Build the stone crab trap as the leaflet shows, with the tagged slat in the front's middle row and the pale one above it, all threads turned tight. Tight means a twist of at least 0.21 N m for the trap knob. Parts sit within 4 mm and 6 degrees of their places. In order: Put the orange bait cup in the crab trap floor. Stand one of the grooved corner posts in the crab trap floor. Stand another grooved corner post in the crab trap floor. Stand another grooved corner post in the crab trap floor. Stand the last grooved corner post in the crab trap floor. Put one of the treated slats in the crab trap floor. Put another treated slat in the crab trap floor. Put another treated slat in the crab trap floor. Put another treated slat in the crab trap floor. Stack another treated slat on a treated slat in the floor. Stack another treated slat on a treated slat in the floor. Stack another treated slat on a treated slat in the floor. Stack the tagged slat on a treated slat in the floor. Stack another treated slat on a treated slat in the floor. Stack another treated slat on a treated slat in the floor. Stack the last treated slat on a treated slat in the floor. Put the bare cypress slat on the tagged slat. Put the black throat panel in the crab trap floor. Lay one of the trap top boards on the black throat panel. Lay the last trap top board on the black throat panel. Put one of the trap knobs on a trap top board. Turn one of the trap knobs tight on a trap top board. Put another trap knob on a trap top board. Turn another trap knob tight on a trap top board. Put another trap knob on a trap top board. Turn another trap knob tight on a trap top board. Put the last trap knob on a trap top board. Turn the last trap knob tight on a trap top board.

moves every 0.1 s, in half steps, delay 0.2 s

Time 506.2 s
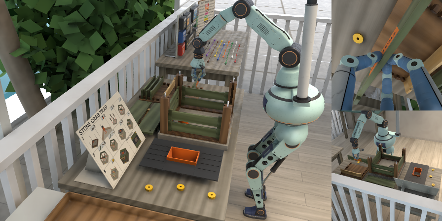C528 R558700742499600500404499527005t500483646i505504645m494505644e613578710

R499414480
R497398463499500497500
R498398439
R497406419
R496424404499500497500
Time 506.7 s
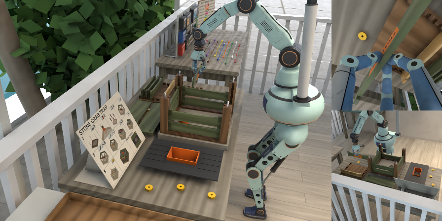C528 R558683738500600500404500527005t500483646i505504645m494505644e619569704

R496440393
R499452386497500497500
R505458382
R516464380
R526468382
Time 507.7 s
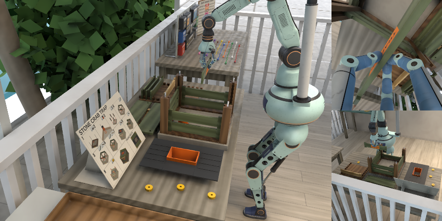C528 R565654679502600499404503526005t500483646i505504645m494505644e639549678

R567490393
R566494395
R566500395
R556516410497500497500
R544530429
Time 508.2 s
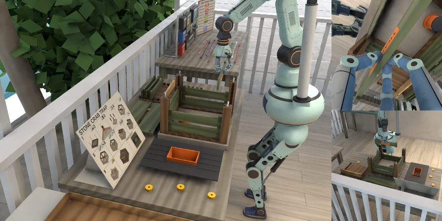C528 R582651649503600499404504526005t500483646i505504645m494505644e651543672

R525540458
R509542486
R503528499
hold
hold
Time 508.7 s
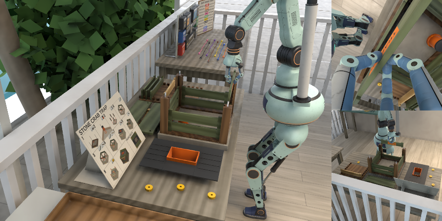C528 R592658634505600498404505526005t500483646i505504645m494505644e650544668

hold
R500506500
R500514500
R500520500
R500518500
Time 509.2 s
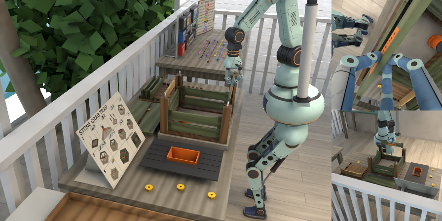C528 R592660634505600497404505526005t500483646i505504645m494505644e650544667

R500510500
hold
hold
R500518500
R499538497
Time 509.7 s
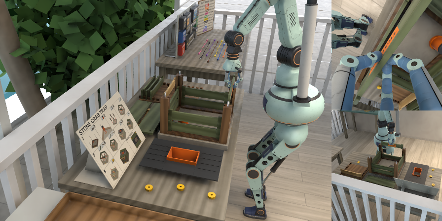C528 R592664634505600497404505526005t500483646i505504645m494505644e647545667

R498552499
R500558500
R500570500
R500580500
R502578501
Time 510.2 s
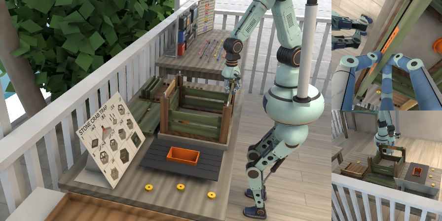C528 R592674634505600497404506526005t500483646i505504645m494505644e641548664

R502566501
R500544500
R502528501t500512494i487491491m512492492
R500512500t500504498i495497497m504497497
Rt500499500i501501500m499501500
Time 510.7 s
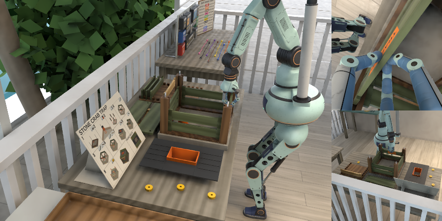C528 R592693634505600497404506526005t500483646i505504645m494505644e628556658

Rt500497500i503502500m497502500
Rt500496500i504502500m496502500
hold
Ri504502500m497502500
Rt500502500i508503501m495502501
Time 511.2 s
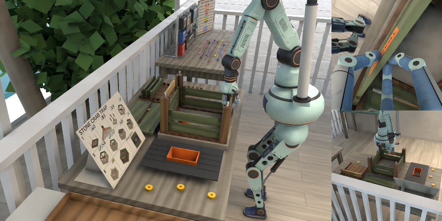C528 R592695634505600497404505526012t500479646i507506645m491506645e627557658

Rm495502502
Ri506502501m496502502
Rm497501501
Rm498501500
hold
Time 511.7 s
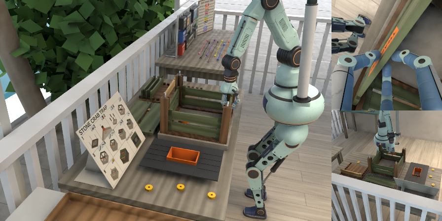C528 R592695634505600497404505526021t500480646i515509646m485509646e627557658

R500496500
R500474500
R500450500
R502442501
R502448501
R500468500
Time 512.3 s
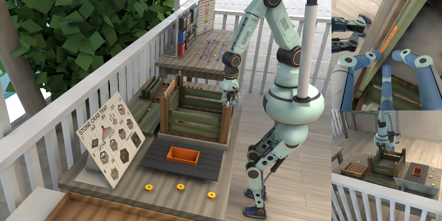C528 R592689634504600497404505526024t500480647i517510646m483510646e631554659

hold
hold
hold
B501499500
B508495500
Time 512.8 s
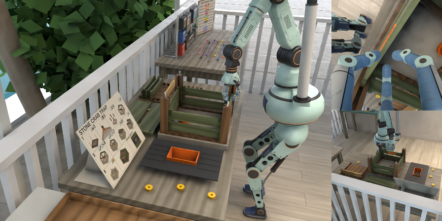C528 R592682634505600497404505526024t500480647i517510646m483510646e636551662

B520489500
B533482500
B543476500
B548473500
B547473500
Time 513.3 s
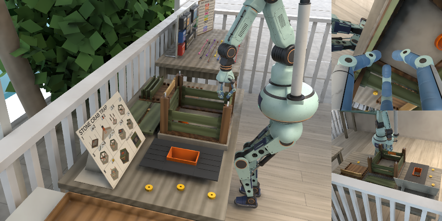C528 R584682642505600497404505526024t500480647i517510646m483510646e630551668

B540478499
B530484499
B518490500
hold
hold
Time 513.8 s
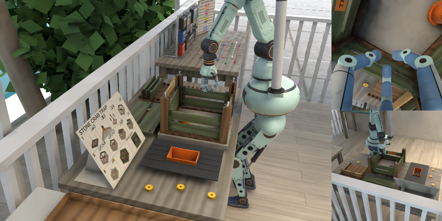C528 R566682660505600497404506527024t500480647i517510646m483510646e611551687

hold
hold
hold
hold
hold
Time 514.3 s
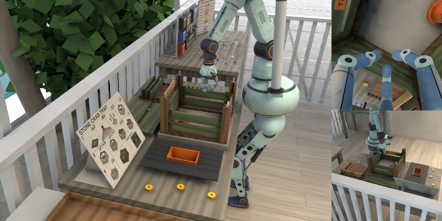C528 R566682660505600497404505527024t500480647i517510646m483510646e610551688

R500474500
R494442504
R485414516
R472402528502500501500
R452406546
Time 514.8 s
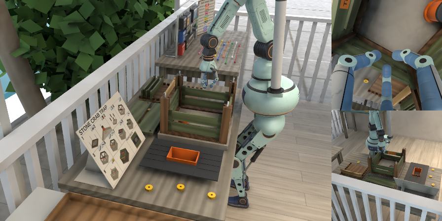C528 R565673661505600497404505526024t500480647i517510646m483510646e614548690

R435426563502500501500
R421452577
R414476585
R410494590502500501500
R410506590
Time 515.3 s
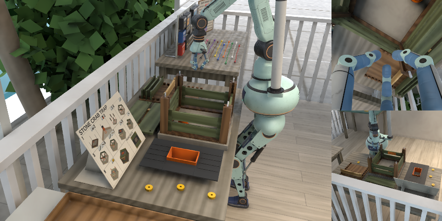C528 R549653677504600498404504526024t500480647i517510646m483510646e620545697

R414514589
R415518592503500503500
R419522595
R422526597
R426530598501502503500
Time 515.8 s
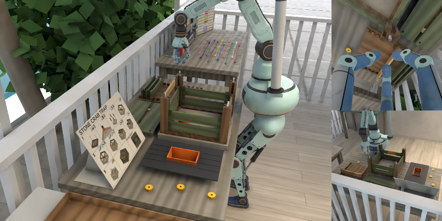C528 R525655702503600498404504527024t500480647i517510646m483510646e603554702

R431534602
R436536604503500503500
R439542607
R445550605
R451560601
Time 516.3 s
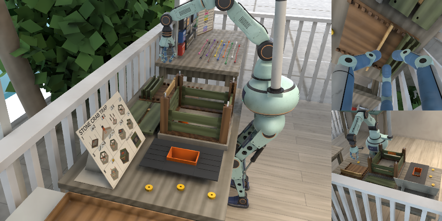C528 R506663729502600499404502527024t500480647i517510646m483510646e586569713

R458574593
R461590584503500503500
R469604565
R477614549
R485620533501500503500
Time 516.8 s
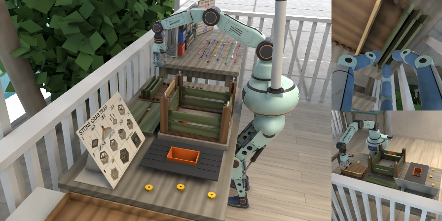C528 R494682754502600499404502527024t500480646i517510646m483510646e573593727

R491616518
R496592509
R499564502501500503500
R500534500
hold
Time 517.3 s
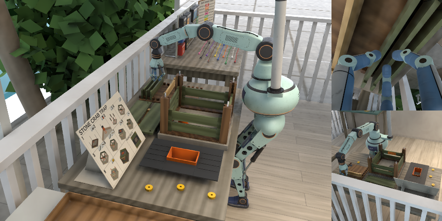C528 R491709761501600500404501527024t500480646i517510646m483510646e567617732

hold
hold
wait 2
R501500498
hold
hold
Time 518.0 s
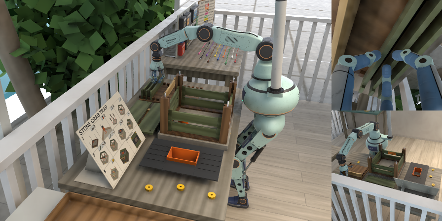C528 R491712761500600500404500527024t500480646i517510646m483510646e567619733

hold
R502510501
R504520500502502501500
R503524499
R500522500
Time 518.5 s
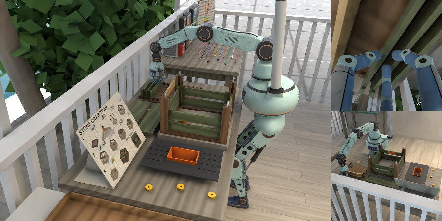C528 R492714761500600500404500527024t500480647i517510646m483510646e567619732

R500522500
R500518500
R500510500
R500504500
hold
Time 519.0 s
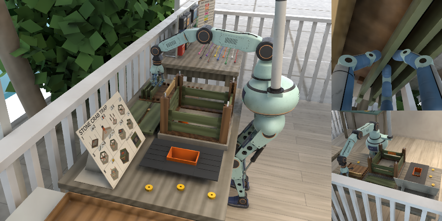C528 R492719760500600501404500528024t500480647i517510646m483510646e567622732

Rt500505500i496497500m504498500
hold
Rt500505500i496497500
Rt500500499i499500500m504498500
Rt500499500m504497500
Ri501500500m504497500
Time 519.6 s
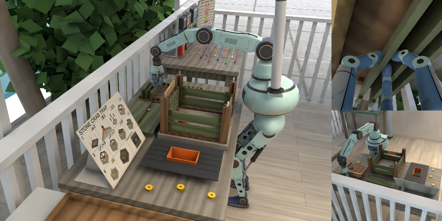C528 R492719760500600501404499528017t500484647i514508647m486509646e567622732

Rm504497500
Rm505496500
Rm505496500
Rm506496499
Rt500505498i495497498m505496497
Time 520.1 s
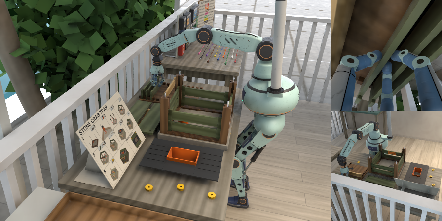C528 R492719761500600501404499528015t500482647i514508647m490507648e567622733

Rt500511495i487493493m512492491
Rt500517492i481489489m518488486
Rt500518491i484490489m517487486
R500496500i485491490
R500480500
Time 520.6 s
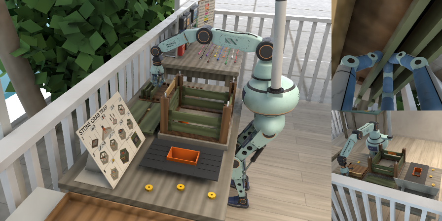C528 R492720760500600501404500528006t500483647i508506644m496505645e567622733

R500458500
R500434500
R500422500
R500430500
R500448500
